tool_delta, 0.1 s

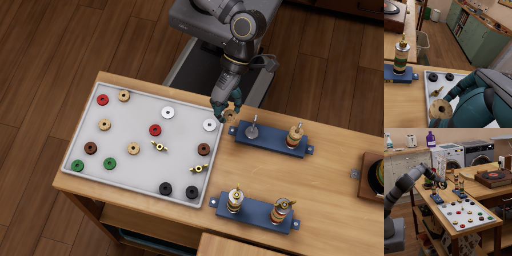R 68 970 460, 22 93 -29, -79 0 -61, 17, tips 13 18 104, 13 58 105, 5 37 56. Base. Camera 1107, -2 92 40, 100 2 0

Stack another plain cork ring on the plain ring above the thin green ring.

R549455500509501479485t500505499i501496499m500500500 B500500500
